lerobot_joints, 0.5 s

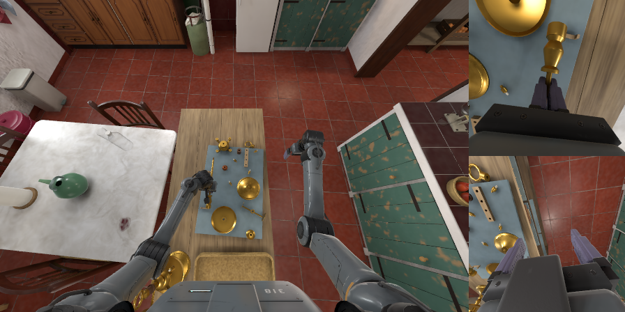R joints 17 3 10 77 0 -94 -10, 523 -332 246, 0 0 -100, 0 -100 0, 94. L joints 3 6 -18 71 -35 -76 45, 363 144 96, -11 0 -99, 10 100 -1, 10. Torso joints 786. Base. Head 0 69. Camera 216 0 1043, 36 0 -93, 0 -100 0
{"right_j1.pos": 16.7, "right_j2.pos": 2.9, "right_j3.pos": 9.7, "right_j4.pos": 76.6, "right_j5.pos": -0.5, "right_j6.pos": -93.6, "right_j7.pos": -9.6, "right_grip.pos": 100, "left_j1.pos": 3.2, "left_j2.pos": 5.6, "left_j3.pos": -17.7, "left_j4.pos": 70.9, "left_j5.pos": -35.3, "left_j6.pos": -75.6, "left_j7.pos": 45.5, "left_grip.pos": 10, "t1.pos": 786.0, "forward.pos": 0.0, "left.pos": 0.0, "turn_left.pos": 0.0, "pan.pos": -0.1, "tilt.pos": 68.7}

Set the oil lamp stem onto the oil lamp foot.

{"right_j1.pos": 16.7, "right_j2.pos": 2.9, "right_j3.pos": 9.6, "right_j4.pos": 76.6, "right_j5.pos": -0.5, "right_j6.pos": -93.5, "right_j7.pos": -9.6, "right_grip.pos": 100, "left_j1.pos": 3.9, "left_j2.pos": 22.8, "left_j3.pos": -57.5, "left_j4.pos": 90.3, "left_j5.pos": 6.0, "left_j6.pos": -54.5, "left_j7.pos": 46.8, "left_grip.pos": 0, "t1.pos": 786.2, "forward.pos": 0.0, "left.pos": 0.0, "turn_left.pos": 0.0, "pan.pos": 0.1, "tilt.pos": 68.6}
